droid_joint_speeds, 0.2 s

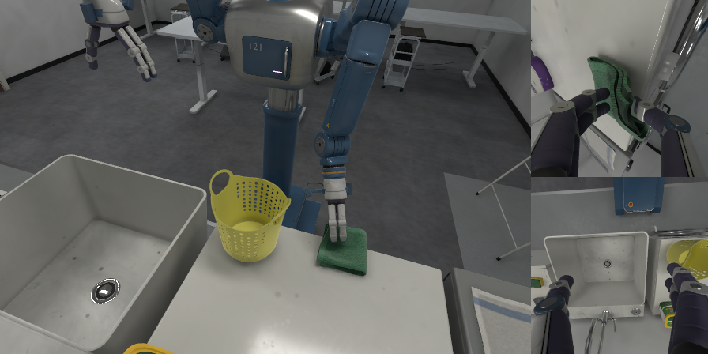R joints 161 0 84 0 -76 -90, 547 -225 392, 0 0 -100, 0 100 0, 126, tips 0 -75 146, 12 74 147, -12 74 147. L joints 126 11 121 -152 -38 147, 550 329 44, 55 29 -78, -82 -2 -58, 26, tips 0 22 146, 12 -21 147, -12 -21 147. Torso joints 774. Camera 1067 277 650, -72 -21 -66, -31 95 4

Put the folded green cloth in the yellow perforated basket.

[0.00, -0.01, 0.00, 0.00, 0.00, 0.00, 0.00, 0.000, 0.000, 0.000, 0.000, 0.000, 0.000, 0.000, 0.000, 0.000, -0.02, 0.02, 0.03, -0.04, -0.04, 0.03, 0.86, 0.000, -0.015, 0.000, 0.000, 0.015, 0.000, 0.000, 0.015, 0.000, 0.000]
